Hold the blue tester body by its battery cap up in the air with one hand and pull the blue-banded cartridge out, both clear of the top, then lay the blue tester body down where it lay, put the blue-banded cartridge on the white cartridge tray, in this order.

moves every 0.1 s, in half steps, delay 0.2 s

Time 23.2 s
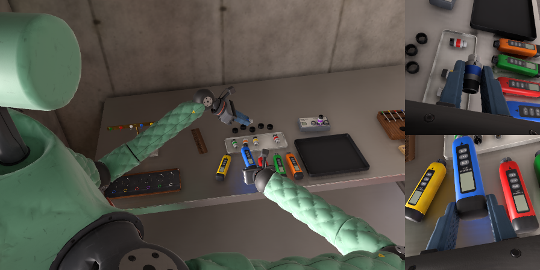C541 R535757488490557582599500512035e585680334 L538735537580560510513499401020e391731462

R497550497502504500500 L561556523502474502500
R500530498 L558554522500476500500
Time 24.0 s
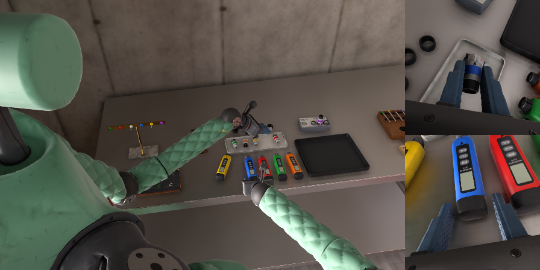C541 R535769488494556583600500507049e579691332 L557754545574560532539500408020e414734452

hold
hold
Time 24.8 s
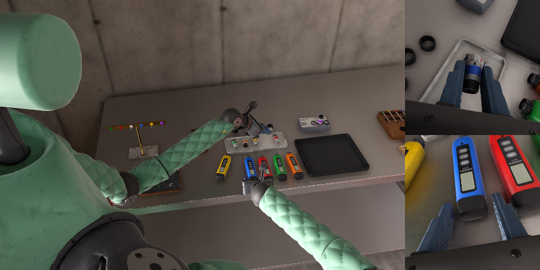C541 R535769488494556583600500507049e579691332 L557754545574559532539500408020e414734452

hold
R500488492 L500508498
R499476486 L500520498
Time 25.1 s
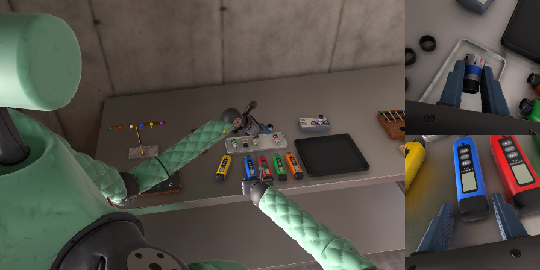C541 R535769488494556583600500507049e579691332 L557754545574559532539500408020e414734452

R501460477 L502536498
R501446467 L500548498
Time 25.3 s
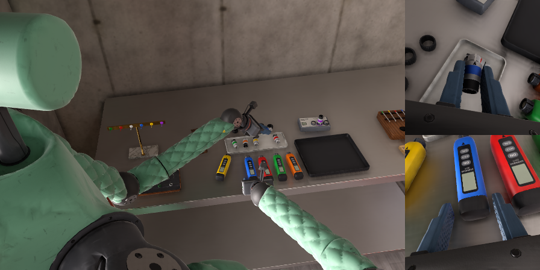C541 R535768488494556583600500507049e579690332 L557755545574560532539500408020e414734452

R502436452 L500546498
R503430442500500500531e531462456 L498538498
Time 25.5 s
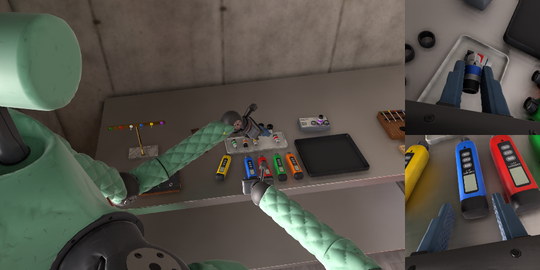C541 R535764486494556583600500507049e581688330 L558759545574560531539500408020e414734452

R503430440 L500522498
R503436440 L499512496500500500515
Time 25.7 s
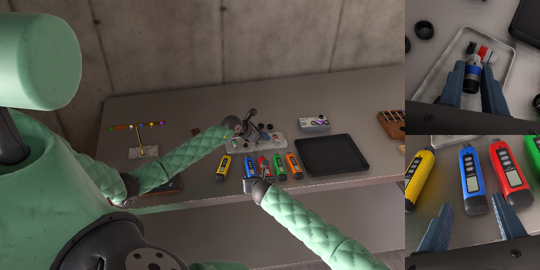C541 R535756480494556583600500507049e586683323 L558765545574559532539500408020e415734451

R502452454 L500502498
R500468471
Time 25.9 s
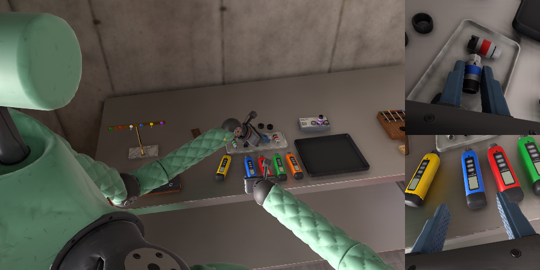C541 R536749473494556583600500507079e589679317 L558768545574559532539500408020e415734451

R499482486
hold
